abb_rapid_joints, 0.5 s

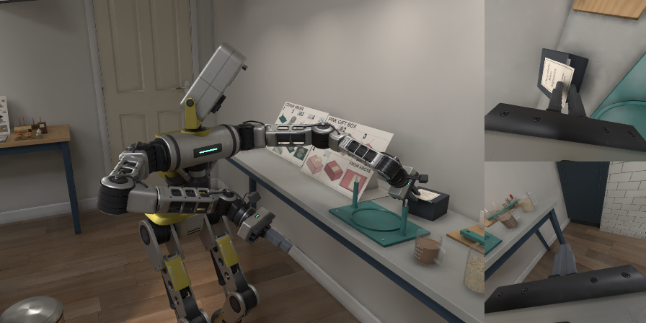R joints 91 41 -104 115 18 -52 86, 559 -71 108, 85 32 -42, 36 -93 0, 0. L joints 96 43 -112 53 53 -81 13, 591 552 88, 13 76 -64, -1 -64 -77, 12. Torso joints 325. Base. Camera 1178 -734 632, -73 61 -31, 64 77 -1
T_ROB_R: MoveAbsJ [91.4,41.0,-104.0,114.9,17.6,-51.8,86.1], vmax, fine, tool0;
T_ROB_R: g_MoveTo 0.0;
T_ROB_L: MoveAbsJ [95.7,43.1,-111.6,52.8,53.1,-80.7,13.2], vmax, fine, tool0;
T_ROB_L: g_MoveTo 11.8;
Set_torso [324.7];
Set_base [0.0,0.0,0.0];

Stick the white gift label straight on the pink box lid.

T_ROB_L: MoveAbsJ [96.7,43.4,-111.2,52.2,53.1,-81.1,11.5], vmax, fine, tool0;
T_ROB_L: g_MoveTo 11.5;
Set_base [0.0,0.1,0.0];
